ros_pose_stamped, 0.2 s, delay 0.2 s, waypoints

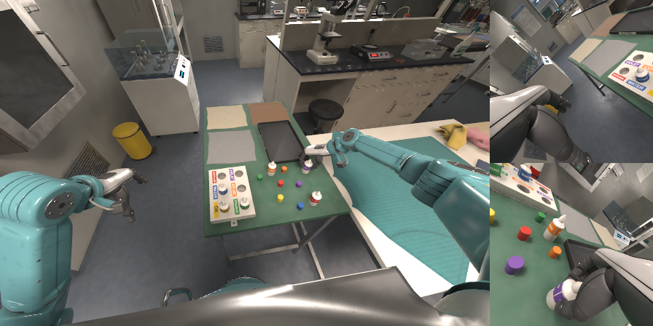R 554 -362 846, 0 0 -100, 69 73 0, 28, tips 15 23 125, 21 67 126, 4 66 125. L 379 254 1020, 0 0 -100, -100 0 0, 96, tips 15 12 123, 21 -106 124, 4 -106 125. Base. Head -8 50. Camera 122 -11 1428, 64 -9 -77, -14 -99 0
right_pose: {position: {x: 0.5545, y: -0.3623, z: 0.8460}, orientation: {x: -0.370, y: -0.929, z: -0.001, w: 0.002}}
right_gripper: {position: 0.0284}
right_thumb: {thumb_x: 0.0152, thumb_y: 0.0228, thumb_z: 0.1245}
right_index: {index_x: 0.0210, index_y: 0.0667, index_z: 0.1257}
right_middle: {middle_x: 0.0039, middle_y: 0.0657, middle_z: 0.1251}
left_pose: {position: {x: 0.3788, y: 0.2541, z: 1.0199}, orientation: {x: 0.707, y: -0.707, z: 0.000, w: 0.000}}
left_gripper: {position: 0.0960}
left_thumb: {thumb_x: 0.0151, thumb_y: 0.0120, thumb_z: 0.1231}
left_index: {index_x: 0.0212, index_y: -0.1057, index_z: 0.1242}
left_middle: {middle_x: 0.0041, middle_y: -0.1062, middle_z: 0.1253}
base: {forward: 0.0000, left: 0.0000, turn_left: 0.000}
head: {pan: -0.139, tilt: 0.872}

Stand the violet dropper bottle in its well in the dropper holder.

right_pose: {position: {x: 0.5545, y: -0.3623, z: 0.8660}, orientation: {x: -0.369, y: -0.929, z: 0.000, w: -0.002}}
right_gripper: {position: 0.0140}
right_thumb: {thumb_x: 0.0162, thumb_y: 0.0330, thumb_z: 0.1225}
right_index: {index_x: 0.0204, index_y: 0.0589, index_z: 0.1239}
right_middle: {middle_x: 0.0038, middle_y: 0.0620, middle_z: 0.1244}
base: {forward: 0.0001, left: 0.0000, turn_left: 0.000}
head: {pan: -0.141, tilt: 0.872}
